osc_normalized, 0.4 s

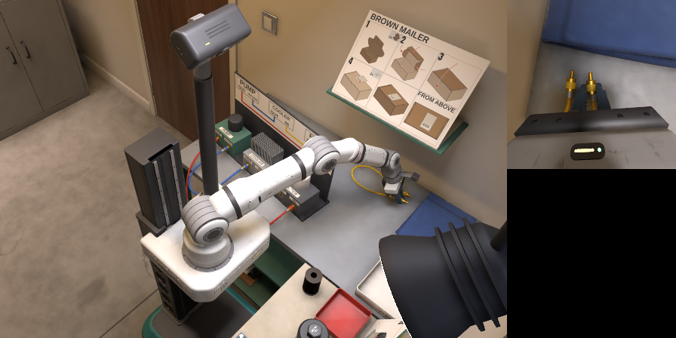R 382 726 17, 38 21 -90, 28 -95 -10, 16. Base. Camera 647 -473 1374, -43 50 -75, 74 67 2

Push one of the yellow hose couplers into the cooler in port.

[0.009, -0.022, 0.147, -0.014, 0.000, 0.014, 1.00, 0.000, 0.000, 0.000]
